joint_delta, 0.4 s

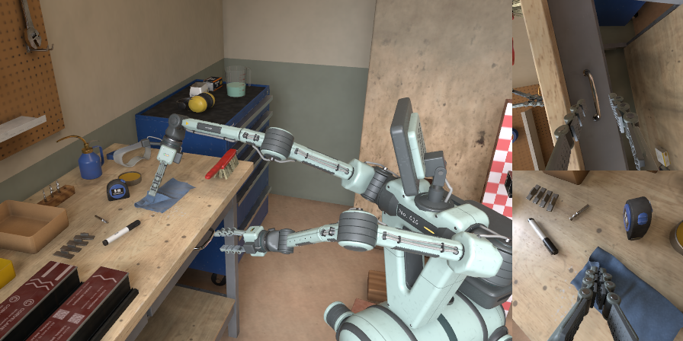R joints 118 17 113 43 73 78 -31, 690 -593 206, 45 5 -89, -38 -89 -24, 2. L joints 108 -23 -126 81 4 -33 -136, 522 -411 64, 50 -80 -33, -24 24 -94, 45. Torso joints 246. Camera 979 731 926, -40 -80 -44, -89 45 0

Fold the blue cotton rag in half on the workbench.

R489428456519437489361498 L500500500501500500500500
